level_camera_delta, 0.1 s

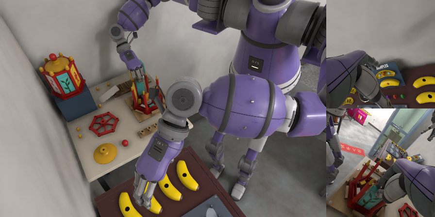R -169 709 821, 8 99 -12, 50 -14 -86, 0, tips 15 40 123, 24 53 125, 6 53 125, -10 43 55. L -62 518 244, 0 100 0, 61 0 79, 96, tips 15 12 123, 21 -106 124, 4 -106 125, -13 -107 122. Base. Camera 1632, -6 75 66, 100 8 0

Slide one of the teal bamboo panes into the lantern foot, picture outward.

R500501500500499500500t500499500i500501500m499501500r500500500 L500500500
